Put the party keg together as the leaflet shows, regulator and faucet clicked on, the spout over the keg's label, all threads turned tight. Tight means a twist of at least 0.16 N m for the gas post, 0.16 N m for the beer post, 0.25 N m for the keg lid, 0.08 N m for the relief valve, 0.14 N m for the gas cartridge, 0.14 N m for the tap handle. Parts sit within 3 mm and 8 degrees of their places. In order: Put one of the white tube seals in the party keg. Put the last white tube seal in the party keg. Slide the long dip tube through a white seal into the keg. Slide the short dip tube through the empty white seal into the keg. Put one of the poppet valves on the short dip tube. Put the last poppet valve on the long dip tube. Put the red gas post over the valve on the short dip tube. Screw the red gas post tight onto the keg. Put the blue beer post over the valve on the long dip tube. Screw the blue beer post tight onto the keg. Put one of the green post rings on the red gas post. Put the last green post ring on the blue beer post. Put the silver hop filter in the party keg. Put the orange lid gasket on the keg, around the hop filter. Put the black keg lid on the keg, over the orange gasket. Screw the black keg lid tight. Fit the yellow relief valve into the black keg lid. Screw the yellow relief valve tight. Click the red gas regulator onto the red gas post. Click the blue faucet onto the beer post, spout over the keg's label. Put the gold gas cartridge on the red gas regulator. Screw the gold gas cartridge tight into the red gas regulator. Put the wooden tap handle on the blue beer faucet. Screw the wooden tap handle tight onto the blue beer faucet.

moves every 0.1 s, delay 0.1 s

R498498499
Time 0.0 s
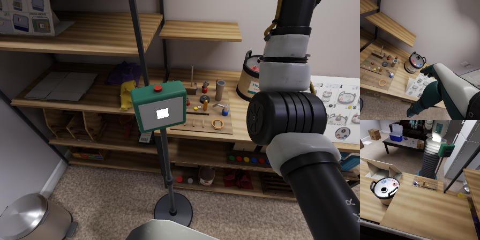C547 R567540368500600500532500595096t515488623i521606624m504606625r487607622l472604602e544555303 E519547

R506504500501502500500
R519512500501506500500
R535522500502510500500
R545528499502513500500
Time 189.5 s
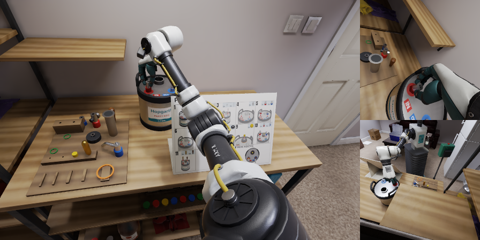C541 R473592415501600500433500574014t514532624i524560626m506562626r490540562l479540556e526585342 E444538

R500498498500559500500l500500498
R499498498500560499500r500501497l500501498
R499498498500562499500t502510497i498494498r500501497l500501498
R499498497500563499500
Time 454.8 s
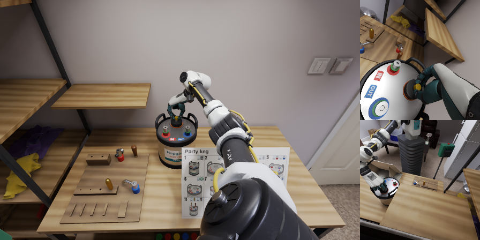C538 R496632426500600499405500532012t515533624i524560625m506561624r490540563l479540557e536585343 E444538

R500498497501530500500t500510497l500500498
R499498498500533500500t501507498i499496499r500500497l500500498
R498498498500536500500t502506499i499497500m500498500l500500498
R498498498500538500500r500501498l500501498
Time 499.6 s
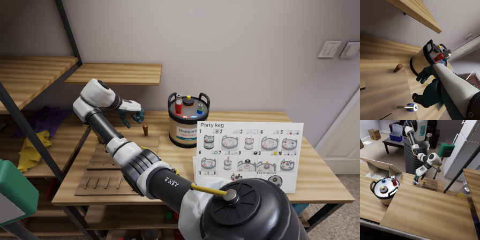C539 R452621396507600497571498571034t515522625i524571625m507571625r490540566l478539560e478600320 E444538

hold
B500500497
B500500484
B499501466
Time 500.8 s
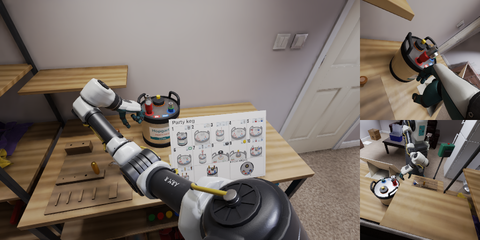C539 R452621396506600497571498571034t515522625i524571625m507571625r490540566l478539560e478600320 E444538

hold
hold
hold
hold
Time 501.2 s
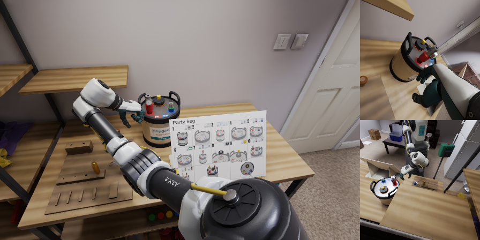C539 R452621396506600497571498571034t515522625i524571625m507571625r490540566l478539560e478600320 E444538

R498508488501499501500
R495518476501498502500
R492530463501497502500
R488533457501497502500
R484536453501497503500
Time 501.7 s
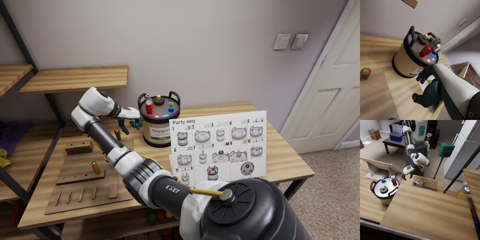C539 R451627389505600498569498572034t515522625i524571625m507571625r490540566l478539560e480607314 E444538

R481534453502497503500
R481533460501498503500
R483533469501498502500
R489529483
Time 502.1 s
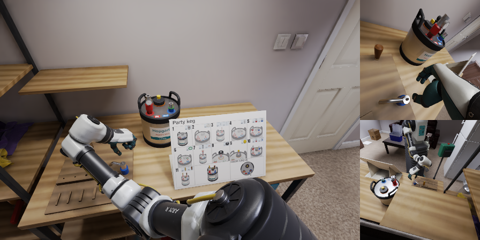C539 R444641373501600500566499575034t515522625i524571625m507571625r490540566l478539560e481618300 E444538

R495523492
R500512498
hold
hold
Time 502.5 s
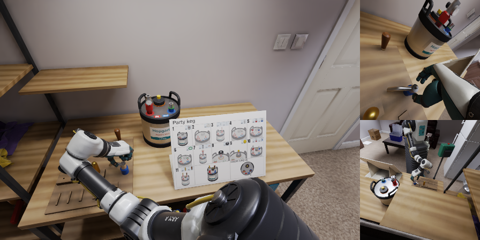C539 R441651368500600500566500575034t515522625i524571625m507571625r490540566l478539560e481620295 E444538

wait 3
R500498499
R500498500
hold
hold
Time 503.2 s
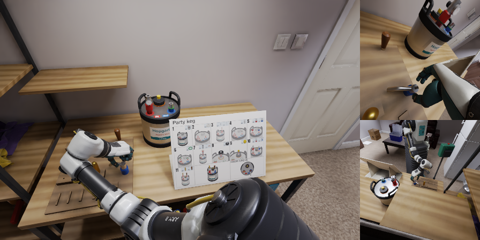C539 R441651369500600500566500575034t515522625i524571625m507571625r490540566l478539560e481620295 E444538

hold
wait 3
R500504498
R500509497
R500513497
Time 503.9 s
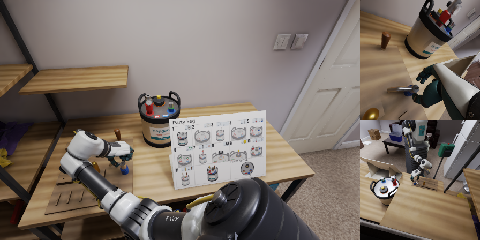C539 R441652369500600500566500575034t515522625i524571625m507571625r490540566l478539560e481620295 E444538

R501511498
R501506499
hold
R500498499
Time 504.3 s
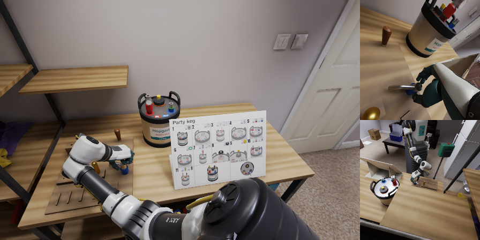C539 R441656368500600500566500575034t515522625i524571625m507571625r490540566l478539560e482621294 E444538

Rt500506500i500495500m500494500
Ri500489500m500489500
Rt500506500
Rt500505500i500496500m500495500
Rt500501500
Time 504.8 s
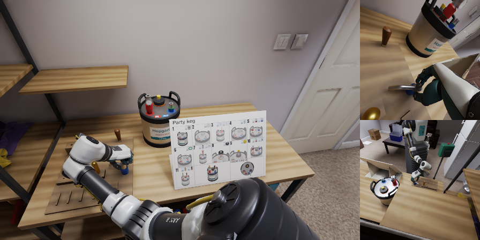C539 R441656368500600500566500575020t515527625i524563625m507563625r490540566l478539560e482621294 E444538

Rt500506498i500498499m500498499r500500499
Rt501510497i499495499m499495498r500500497l501501498
Rt501509497m499496498
Rt500509498i499495499m500495498r500500497l501501497
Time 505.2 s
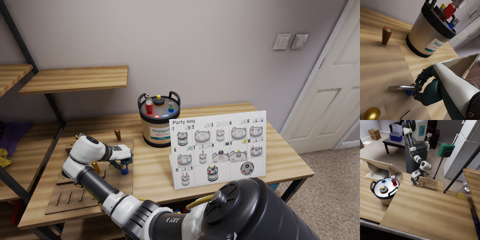C539 R441656368500600500566500575018t515529624i524562625m506562625r490540565l479539559e482621294 E444538

Rr500500497
Rl501500498
Rr500500497l500500498
hold
